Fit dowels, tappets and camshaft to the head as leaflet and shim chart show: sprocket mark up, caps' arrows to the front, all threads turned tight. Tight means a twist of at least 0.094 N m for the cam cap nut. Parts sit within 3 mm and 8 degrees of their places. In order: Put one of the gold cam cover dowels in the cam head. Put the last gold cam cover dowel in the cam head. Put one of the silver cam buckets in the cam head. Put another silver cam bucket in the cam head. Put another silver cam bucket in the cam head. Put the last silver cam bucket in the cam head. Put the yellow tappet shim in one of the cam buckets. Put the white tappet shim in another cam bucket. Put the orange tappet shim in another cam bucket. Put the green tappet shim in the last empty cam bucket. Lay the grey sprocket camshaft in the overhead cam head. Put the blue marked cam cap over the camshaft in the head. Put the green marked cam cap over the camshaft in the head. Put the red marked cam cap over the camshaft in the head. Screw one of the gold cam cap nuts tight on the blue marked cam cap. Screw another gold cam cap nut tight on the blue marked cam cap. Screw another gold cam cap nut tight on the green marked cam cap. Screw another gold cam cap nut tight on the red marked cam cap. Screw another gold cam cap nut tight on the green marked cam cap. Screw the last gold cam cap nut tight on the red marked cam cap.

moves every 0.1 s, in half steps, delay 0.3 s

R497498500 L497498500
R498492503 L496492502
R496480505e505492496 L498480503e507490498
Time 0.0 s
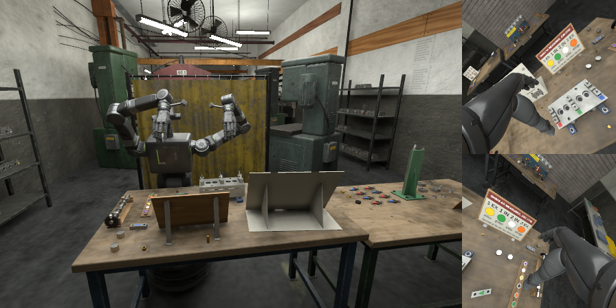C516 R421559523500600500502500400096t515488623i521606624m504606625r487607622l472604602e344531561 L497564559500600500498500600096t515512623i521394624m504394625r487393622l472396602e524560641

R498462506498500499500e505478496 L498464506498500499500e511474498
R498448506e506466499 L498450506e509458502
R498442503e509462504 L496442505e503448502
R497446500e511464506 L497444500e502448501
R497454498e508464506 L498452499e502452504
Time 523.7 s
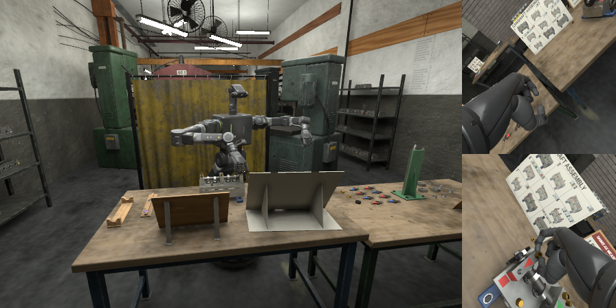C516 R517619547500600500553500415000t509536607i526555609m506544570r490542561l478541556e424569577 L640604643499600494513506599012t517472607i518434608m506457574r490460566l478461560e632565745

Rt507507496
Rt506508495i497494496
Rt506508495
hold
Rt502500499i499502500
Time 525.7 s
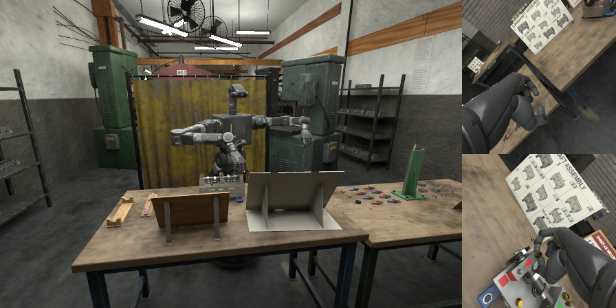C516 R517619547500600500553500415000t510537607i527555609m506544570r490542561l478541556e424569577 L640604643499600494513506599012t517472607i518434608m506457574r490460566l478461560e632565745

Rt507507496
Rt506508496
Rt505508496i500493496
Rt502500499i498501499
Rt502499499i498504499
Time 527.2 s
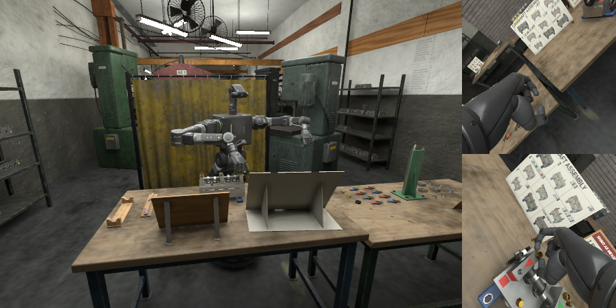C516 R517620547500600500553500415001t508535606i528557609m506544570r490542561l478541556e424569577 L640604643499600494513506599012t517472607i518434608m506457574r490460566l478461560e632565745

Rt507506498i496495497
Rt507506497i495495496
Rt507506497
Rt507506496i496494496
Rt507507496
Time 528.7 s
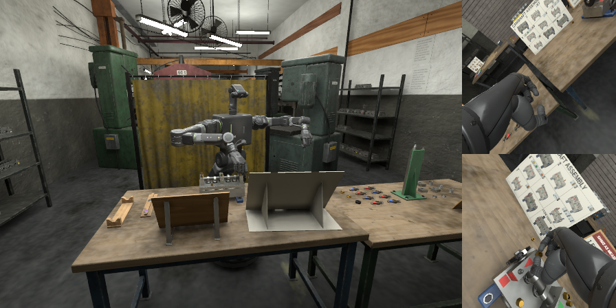C516 R517620548500600500553500415006t519532605i518562608m506544570r490542561l478541556e424569577 L640604643499600494513506599012t517472607i518434608m506457574r490460566l478461560e632565745

Rt499505499i501494499
Rt504508499i496492498
Rt506509498i494491497
Rt506506499i496494498
Rt507506498
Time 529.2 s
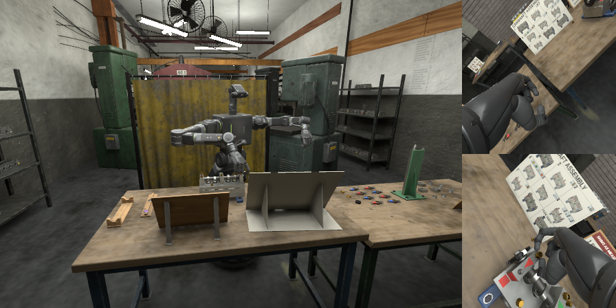C516 R517620547500600500553500415001t507535605i528557608m506544570r490542561l478541556e424569577 L640604643499600494513506599012t517472607i518434608m506457574r490460566l478461560e632565745

Ri496494496
Rt507506497
Rt508506496i496494496
Ri496494495
Rt507507495
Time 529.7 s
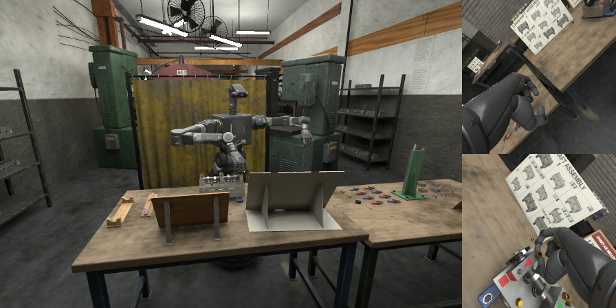C516 R517619547500600500553500415000t511536607i525556609m506544570r490542561l478541556e424569577 L640604643499600494513506599012t517472607i518434608m506457574r490460566l478461560e632565745

Rt506508496i498493496
Rt505508496
Rt502500499i499501500
Rt502498499i499504500
Rt501498499i499505500
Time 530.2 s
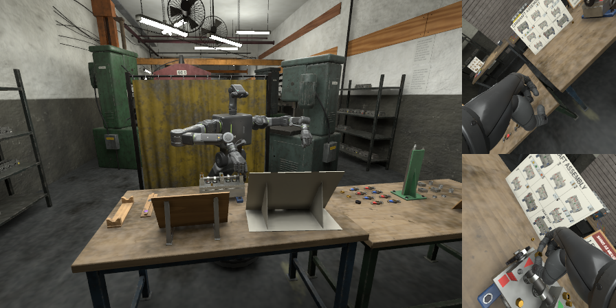C516 R517620547500600500553500415002t517534606i519558609m506544570r490542561l478541556e424569577 L640604643499600494513506599012t517472607i518434608m506457574r490460566l478461560e632565745

Rt497499500i502503500
Rt492500500i507500500
Rt489502500i510497500
Rt490502500i508496500
Rt496504500i503495499
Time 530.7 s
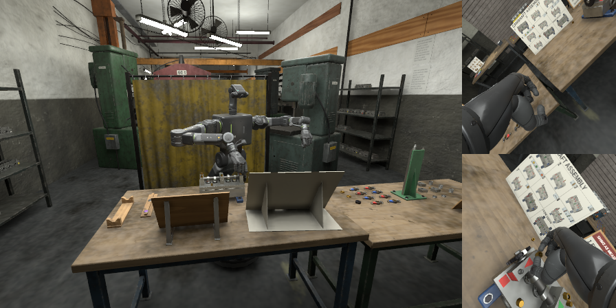C516 R517620548500600500553500415006t518532606i519562609m506544570r490542561l478541556e424569577 L640604643499600494513506599012t517472607i518434608m506457574r490460566l478461560e632565745

Rt502507499i498493498
Rt506509498i495491497
Rt507506498i495493497
hold
hold
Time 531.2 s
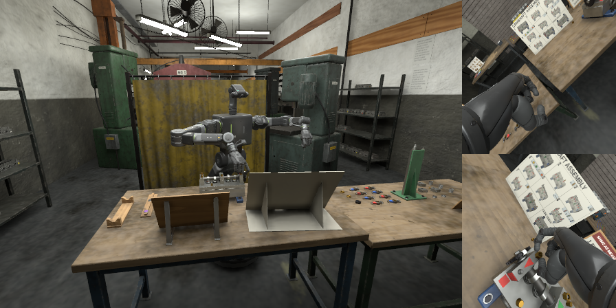C516 R517620547500600500553500415000t508536606i528556608m506544570r490542561l478541556e424569577 L640604643499600494513506599012t517472607i518434608m506457574r490460566l478461560e632565745

Rt506506496i496494496
Rt507506496
Rt508507496i496494496
Ri496494496
Rt506508496
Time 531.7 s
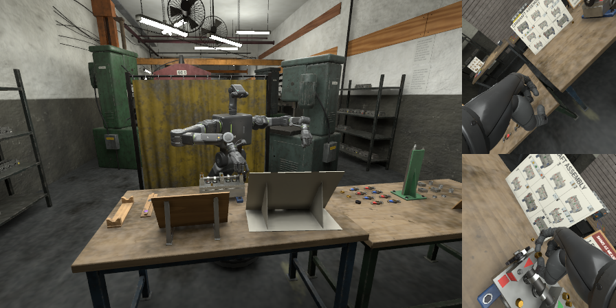C516 R517619547500600500553500415000t511535607i524556609m506544570r490542561l478541556e424569577 L640604643499600494513506599012t517472607i518434608m506457574r490460566l478461560e632565745

Rt505508496
Rt502500499i499500499
Rt502499499i500503500
Rt502498499i500505500
Rt500498499i501504500
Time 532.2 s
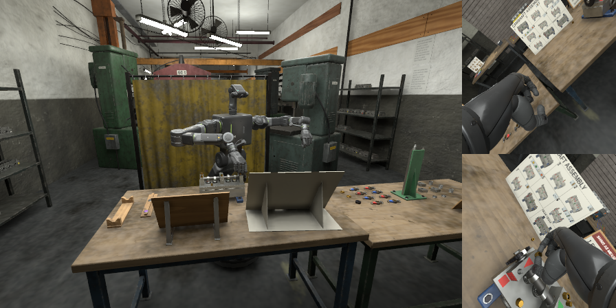C516 R517620547500600500553500415002t518534607i518557609m506544570r490542561l478541556e424569577 L640604643499600494513506599012t517472607i518434608m506457574r490460566l478461560e632565745

Rt495499500i505502500
Rt490501500i509498500
Rt488503501i509496500
Rt493504500i505495499
Rt499506499i499494498
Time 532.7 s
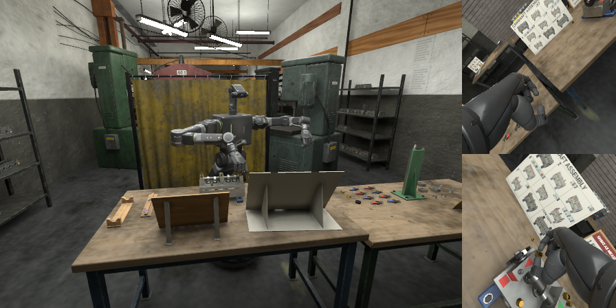C516 R517620548500600500553500415007t516532606i522562609m506544570r490542561l478541556e424569577 L640604643499600494513506599012t517472607i518434608m506457574r490460566l478461560e632565745

Rt505508498i496492497
Rt506508497i494491497
Rt506506498i496494498
Rt507505497
hold
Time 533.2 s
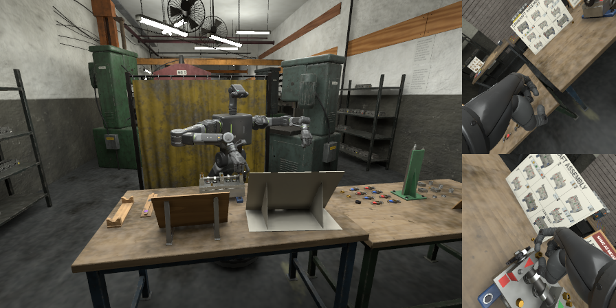C516 R517620547500600500553500415000t508537606i527555608m506544570r490542561l478541556e424569577 L640604643499600494513506599012t517472607i518434608m506457574r490460566l478461560e632565745

Rt507506496i496494496
Rt507506496
Rt508507496i496494496
Rt507508496i496494496
Rt506508496
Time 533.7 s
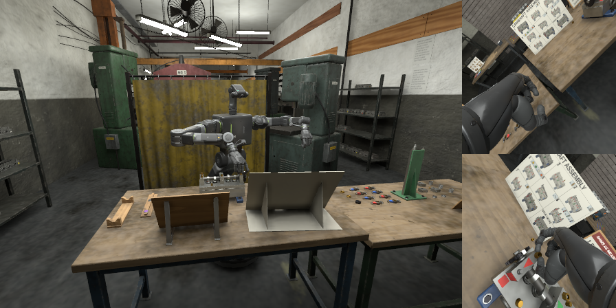C516 R517619547500600500553500415000t512535607i524556609m506544570r490542561l478541556e424569577 L640604643499600494513506599012t517472607i518434608m506457574r490460566l478461560e632565745

Rt505508496
R500500500t502500499i500502500
Rt502498499i500505500
Rt500498499
Rt497499500i503503500
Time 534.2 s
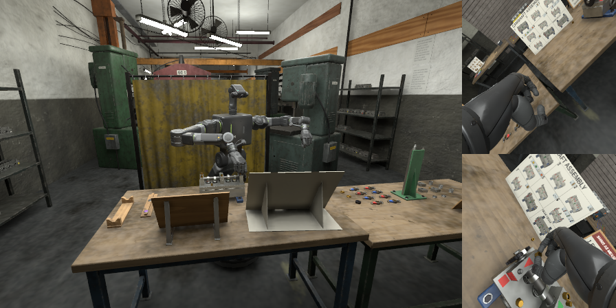C516 R517620547500600500553500415002t518534607i518557609m506544570r490542561l478541556e424569577 L640604643499600494513506599012t517472607i518434608m506457574r490460566l478461560e632565745

Rt491500500i507499500
Rt489502500i510496500
Rt491503500i507495500
Rt497505500i502495499
Rt503507499i497493498
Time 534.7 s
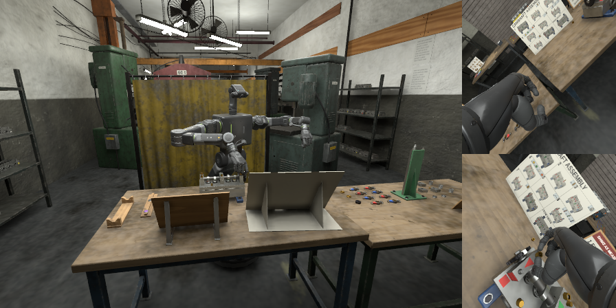C516 R517620548500600500553500415006t513532606i524562609m506544570r490542561l478541556e424569577 L640604643499600494513506599012t517472607i518434608m506457574r490460566l478461560e632565745

Rt506509498i494491497
Rt507506498
Ri496494497
Ri497494496
Rt507506496i496494496
